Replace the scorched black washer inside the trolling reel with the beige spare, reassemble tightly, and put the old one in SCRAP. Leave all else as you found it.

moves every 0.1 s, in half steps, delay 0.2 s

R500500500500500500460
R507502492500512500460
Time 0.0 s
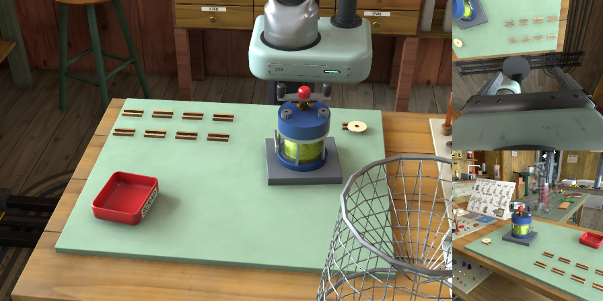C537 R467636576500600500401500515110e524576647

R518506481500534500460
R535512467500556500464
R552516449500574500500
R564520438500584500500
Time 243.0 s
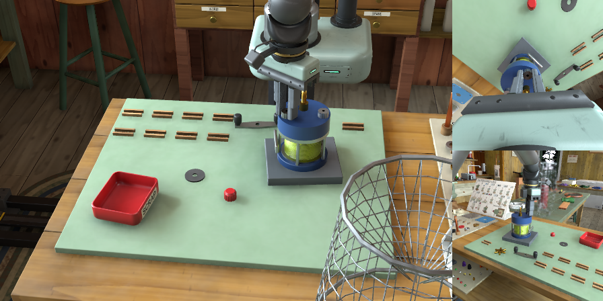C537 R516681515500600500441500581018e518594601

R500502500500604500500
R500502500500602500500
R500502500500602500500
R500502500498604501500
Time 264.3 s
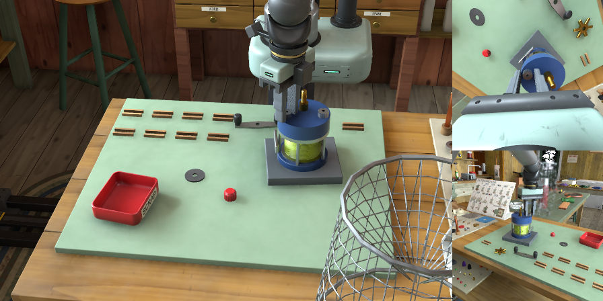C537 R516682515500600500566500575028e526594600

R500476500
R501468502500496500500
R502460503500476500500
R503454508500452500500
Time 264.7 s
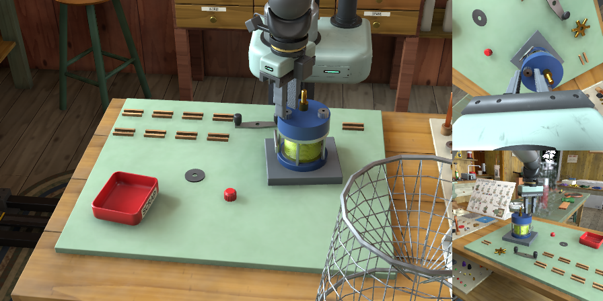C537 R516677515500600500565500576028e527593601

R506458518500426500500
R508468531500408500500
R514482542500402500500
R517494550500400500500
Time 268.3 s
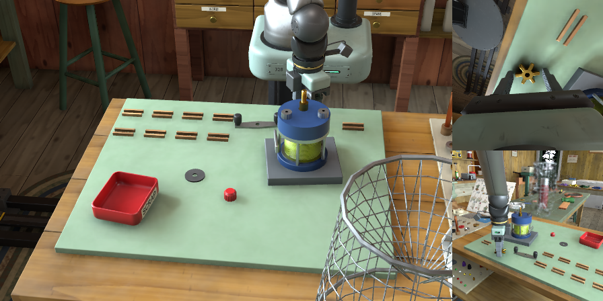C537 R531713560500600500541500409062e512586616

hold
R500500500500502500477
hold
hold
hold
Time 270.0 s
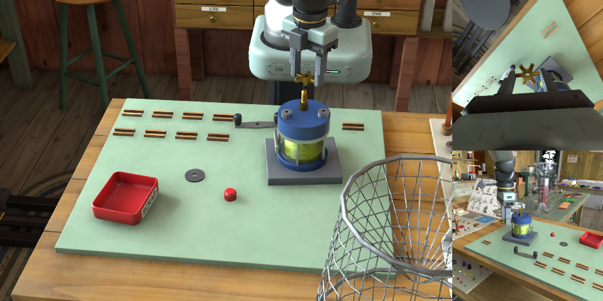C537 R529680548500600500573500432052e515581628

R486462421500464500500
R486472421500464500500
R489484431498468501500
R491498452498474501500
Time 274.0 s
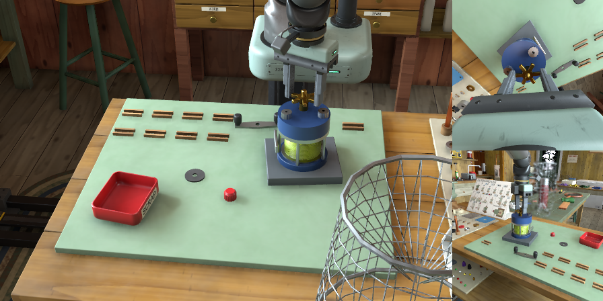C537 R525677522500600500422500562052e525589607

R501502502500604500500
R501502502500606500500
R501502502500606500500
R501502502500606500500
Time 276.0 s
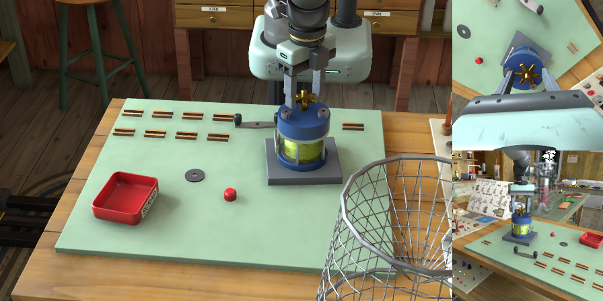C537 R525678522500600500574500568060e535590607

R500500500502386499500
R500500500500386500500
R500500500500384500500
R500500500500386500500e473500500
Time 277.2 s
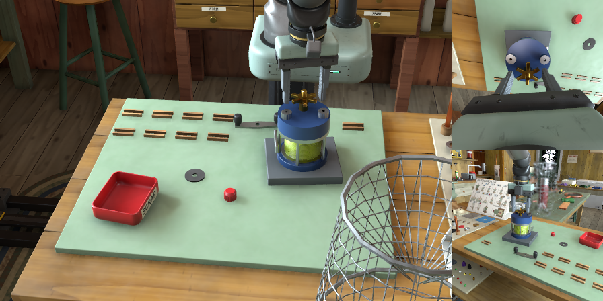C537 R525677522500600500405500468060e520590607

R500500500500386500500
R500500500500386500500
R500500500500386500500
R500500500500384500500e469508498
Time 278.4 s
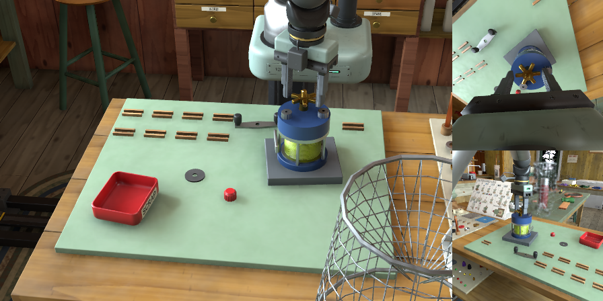C537 R525677522500600500585500447060e505594606

R500500500500500500460
R500500500500500500460
R500500500500500500490
R500500500500500500490
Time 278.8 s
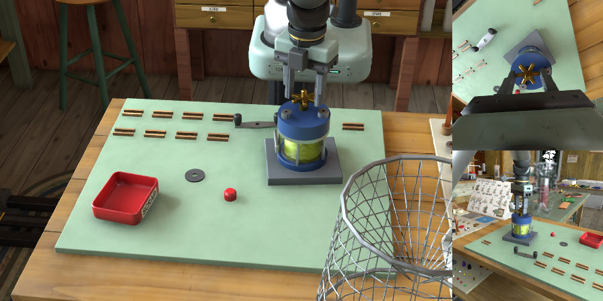C537 R525677522500600500585500447052e505593606

R500500500500508500490
R500500500500546500500
R500500500500586500500
R500500500500602500500
R500500500500606500500
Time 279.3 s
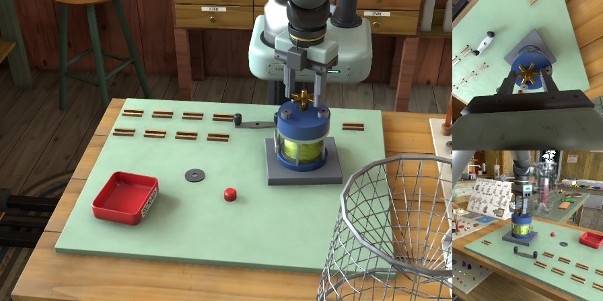C537 R525677522500600500570500428052e508593607

R500500500500606500500
R500500500500606500500
R500500500500606500500
R500500500500608500500
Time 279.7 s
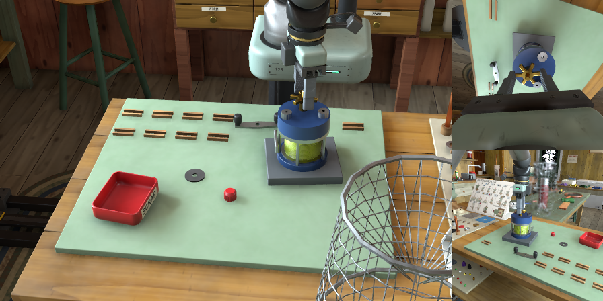C537 R525677522500600500507500400052e512591607

R500500500498608501500
R500500500498606501500
R500500500500606500500
R500500500500606500500
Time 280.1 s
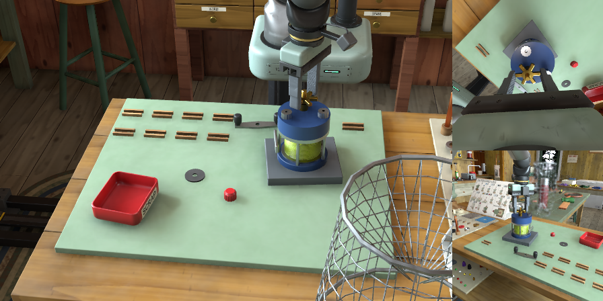C537 R525677522500600500425500434052e519590607

R500500500498606501500
R500500500498606501500
R500500500500606500500e513500500
R500500500500606500500
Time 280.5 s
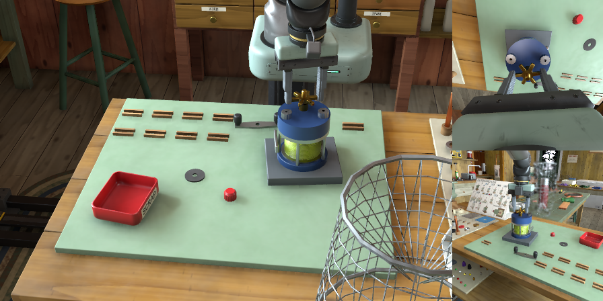C537 R525678522500600500400500499052e522589607

R500500500498606501500
R500500500500606500500
R500500500500606500500
R500500500500606500500
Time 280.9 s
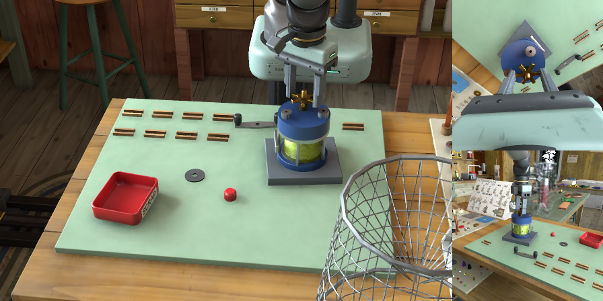C537 R525678522500600500438500578052e527589607

R500500500500606500500
R500500500500606500500
R500500500500608500500
R500500500500608500500
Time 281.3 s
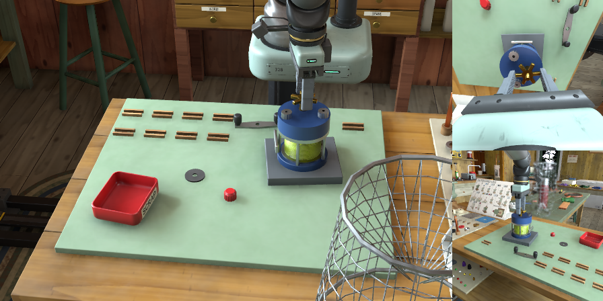C537 R525678522500600500504500600052e530589607

R500500500500606500500
R500500500500598500500
R500500500500560500500
R500500500500522500500
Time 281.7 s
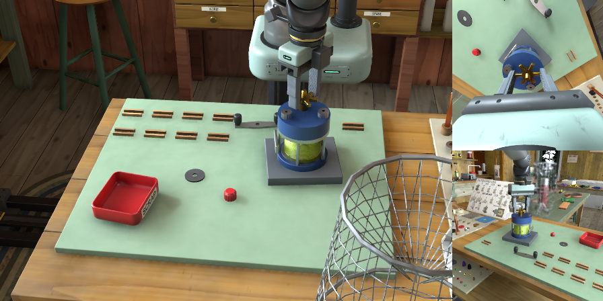C537 R525678522500600500581500558052e536590607

hold
hold
R500500500500500500510
R500500500500500500508
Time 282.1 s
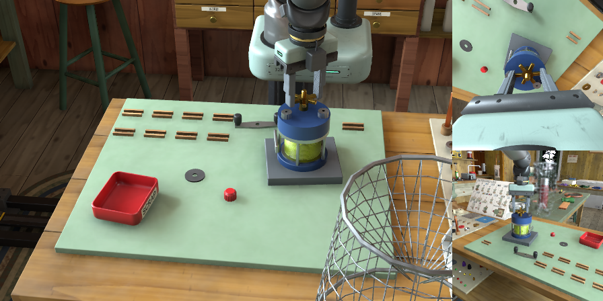C537 R525678522500600500591500542052e536590607

hold
hold
R500500500500490500500
R500500500500450500500
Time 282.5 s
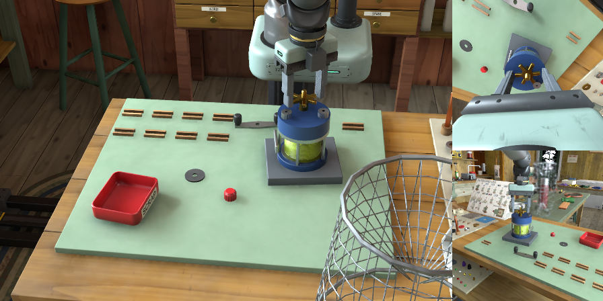C537 R525678522500600500591500542060e536590607

R500500500500410500500
R500500500500390500500
R500500500500386500500
R500500500500386500500
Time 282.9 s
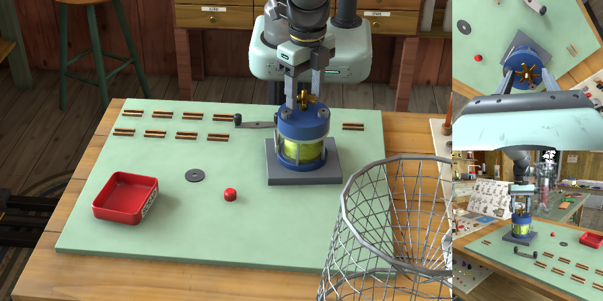C537 R525678522500600500570500572060e535590607

R500500500500386500500
R500500500500386500500
R500500500500386500500
R500500500500386500500e473500500
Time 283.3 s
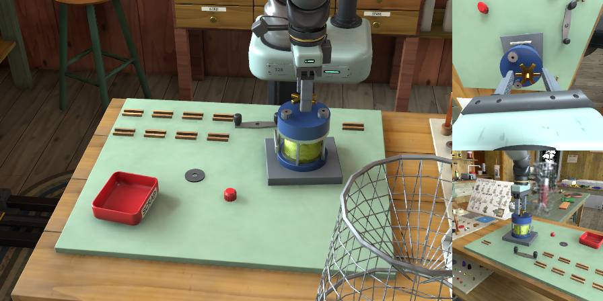C537 R525678522500600500490500599060e530589607

R500500500501386502500
R498500501501386502500
R500500500500386500500
R500500500500384500500
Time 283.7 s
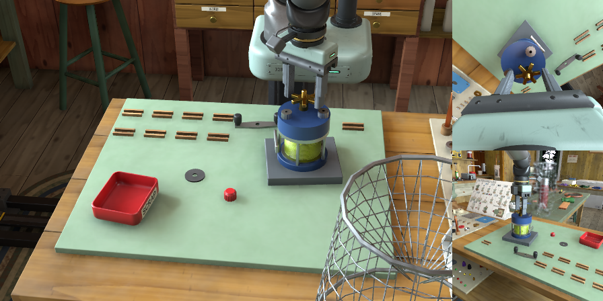C537 R525678522500600500412500547060e524589607

R500500500500386500500
R500500500500386500500
R500500500500386500500
R503502500501386502500
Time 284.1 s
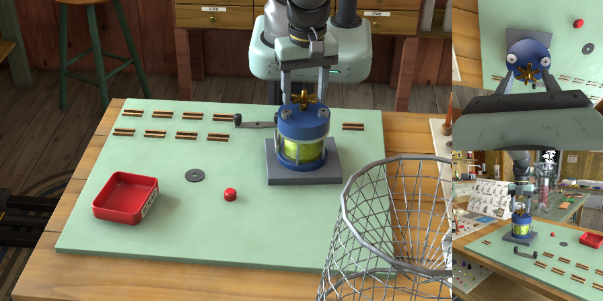C537 R525678522500600500404500473060e520590608

R500500500501386502500
R500500500500386500500
R500500500500386500500
R500500500500386500500e468510497
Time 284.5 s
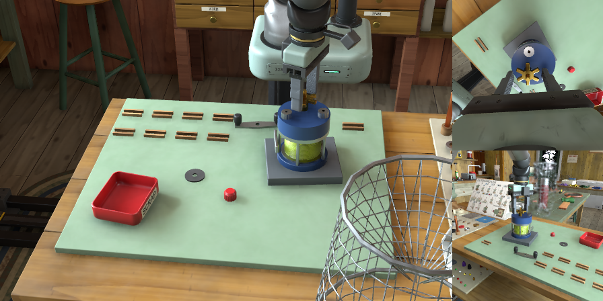C537 R525678522500600500469500405060e514591607

R500500500500386500500
R497500500500386500500
R500500500500394500500
R500500500500434500500
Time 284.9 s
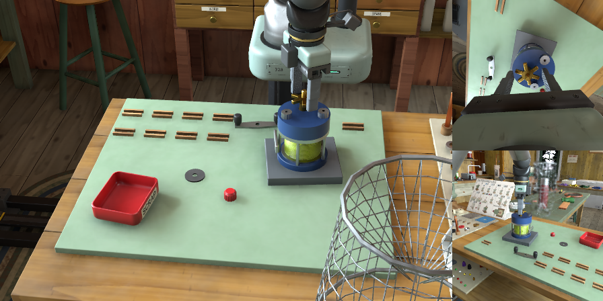C537 R525678522500600500544500410060e509592607

hold
hold
R500500500500500500500
R500500500
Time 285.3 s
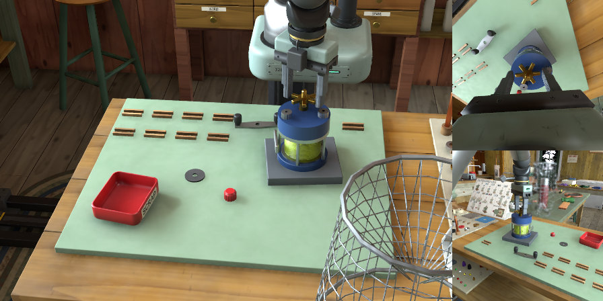C537 R525678522500600500582500443060e505594607

hold
R500500500500500500460
R500500500500500500460
R500500500500500500460
R500500500500500500490
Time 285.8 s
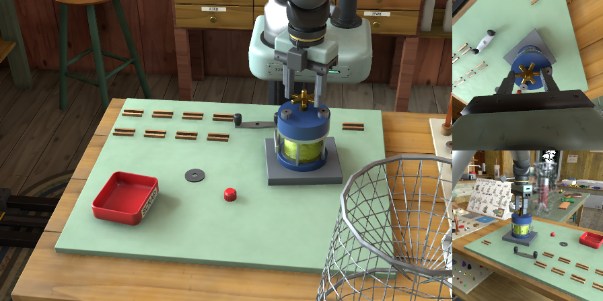C537 R525678522500600500583500444052e505593607

R500500500500508500490
R500500500500546500490
R500500500500584500500
R500500500500602500500
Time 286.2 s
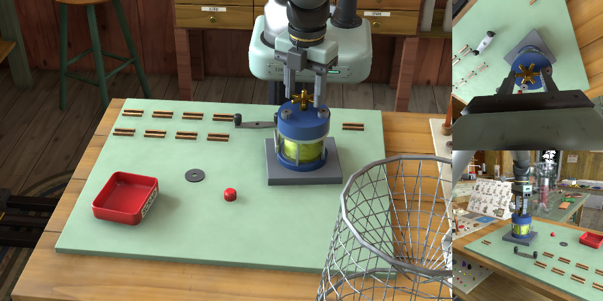C537 R525678522500600500573500432052e507593607

R500500500500606500500
R500500500500606500500
R500500500500606500500
R500500500499604498500
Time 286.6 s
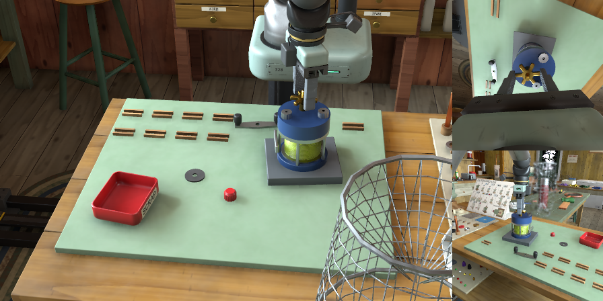C537 R525678522500600500513500401052e511592607

R500500500499604498500
R500500500500606500500
R500500500500606500500
R500500500500606500500
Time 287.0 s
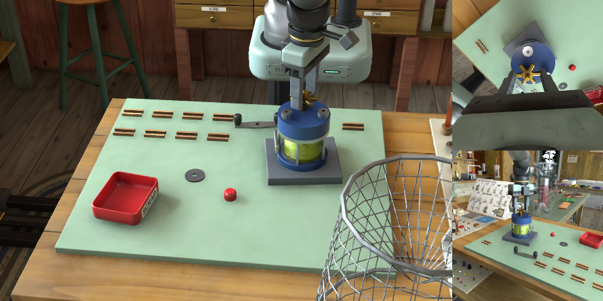C537 R525678522500600500438500422052e517590607

R500500500500606500500
R500500500498604501500
R500500500498606501500
R500500500498606501500
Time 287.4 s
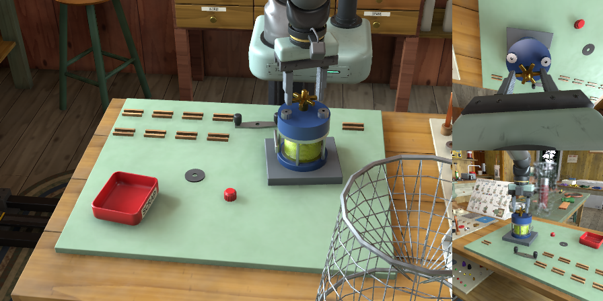C537 R525678522500600500400500491052e521590607

R500500500498606501500
R500500500498604501500
R500500500498604501500
R500500500498606501500
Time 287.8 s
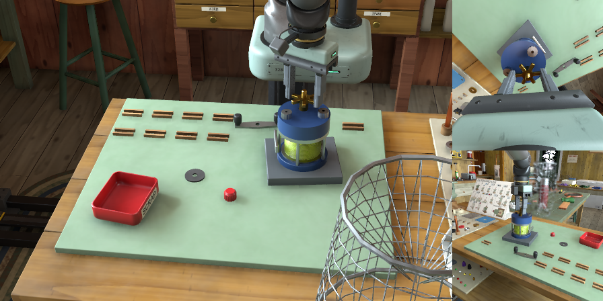C537 R525678522500600500425500566052e526589607

R500500500498606501500e513498500
R500500500498606501500
R500500500500606500500
R500500500500606500500
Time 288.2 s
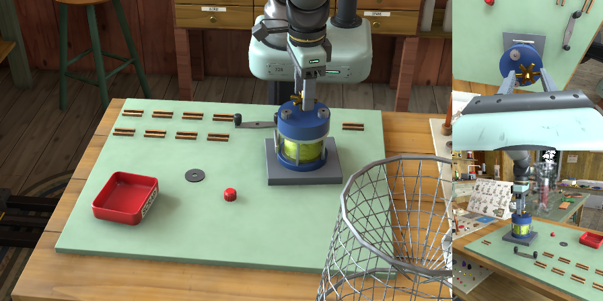C537 R525678522500600500505500600052e530589607

R500500500500606500500
R500500500500604500500
R500500500500598500500
R500500500500562500500
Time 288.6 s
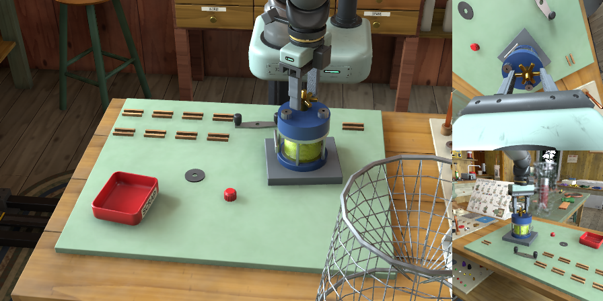C537 R525678522500600500569500573052e534589607

hold
hold
R500500500500500500500
hold
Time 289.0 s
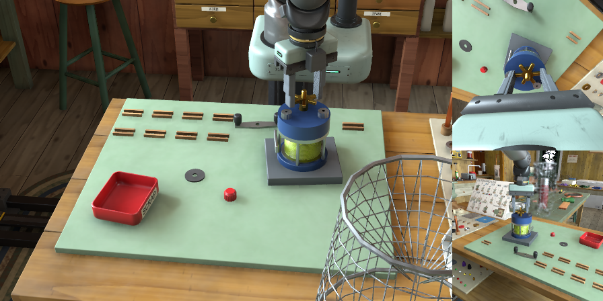C537 R525678522500600500591500542052e536590607

R500500500500500500510
R500500500500500500508
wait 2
R500500500500492500500
R500500500500452500500
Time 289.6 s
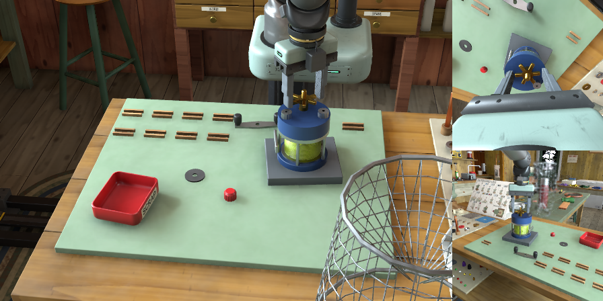C537 R525678522500600500591500542060e536590607

R500500500500408500500
R500500500500388500500
R500500500500386500500
R500500500500386500500
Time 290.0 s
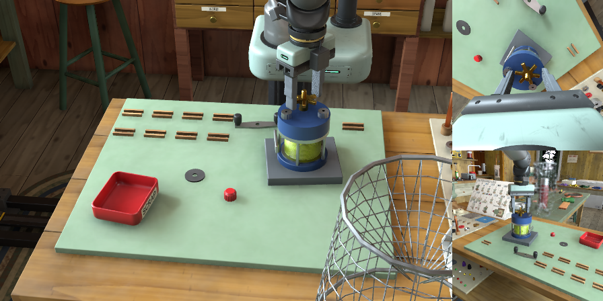C537 R525678522500600500570500572060e534589607

R500500500500386500500
R500500500500386500500
R500500500500386500500
R500500500500386500500
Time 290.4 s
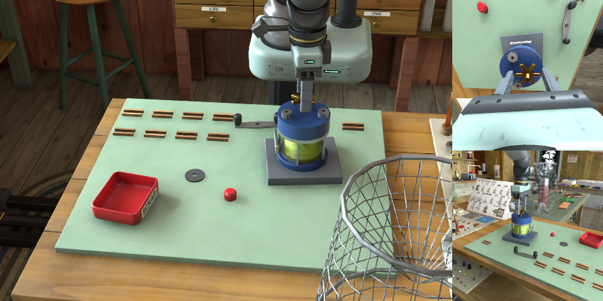C537 R525678522500600500490500599060e530589607

R500500500500386500500
R500500500500386500500
R500500500500386500500
R500500500500386500500
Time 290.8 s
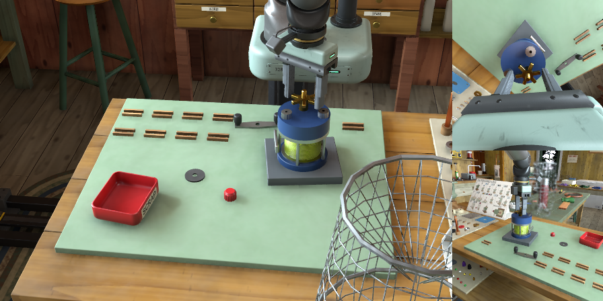C537 R525678522500600500417500556060e525589607

R500500500501386502500e473504500
R500500500501384502500
R500500500500384500500
R500500500500386500500
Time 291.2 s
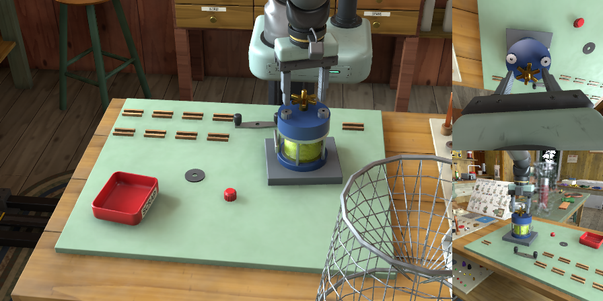C537 R525678522500600500404500473060e520590607

R500500500500388500500
R500500500500386500500
R500500500500386500500
R500502500500386500500
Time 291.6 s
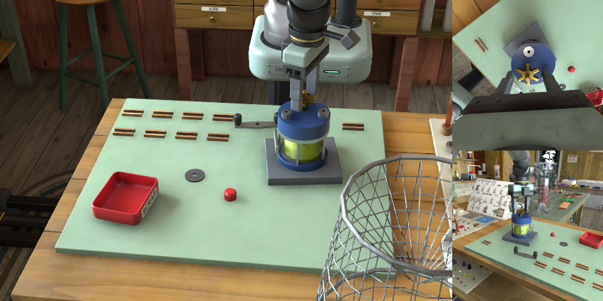C537 R525678522500600500459500409060e515591607

R500502500500386500500
R500500500500384500500
R500500500500394500500
R500500500500434500500
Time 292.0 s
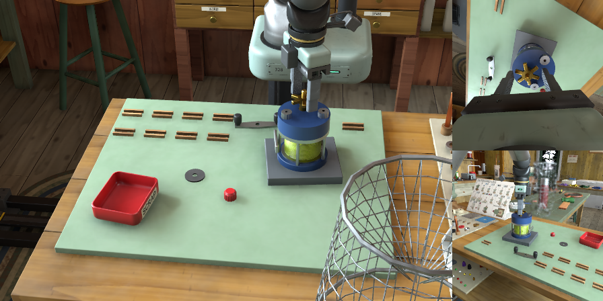C537 R525678522500600500553500415060e508593607

hold
hold
hold
R500500500500500500460
